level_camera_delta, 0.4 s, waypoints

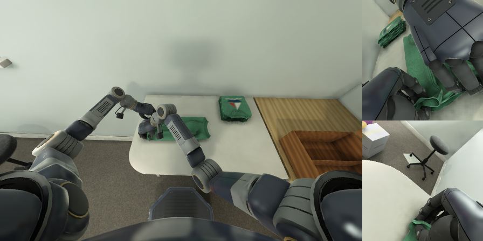R -182 605 322, -3 100 0, -100 -3 -4, 4, tips 16 42 121, 21 60 124, 4 62 124, -13 60 122, -28 62 109. L -187 605 438, 10 100 1, -99 10 -4, 3, tips 16 -41 121, 21 -58 124, 4 -61 124, -13 -59 122, -28 -62 109. Base. Head 0 54. Camera 1420, 0 81 59, 100 0 0

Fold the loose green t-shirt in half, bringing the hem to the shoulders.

R503501500500500500496t500504499i500495499m500497499r500498500l500498500 L502502500500500499497t500497500i499504499m500502500r500503500l500504500 B500500500 E499500
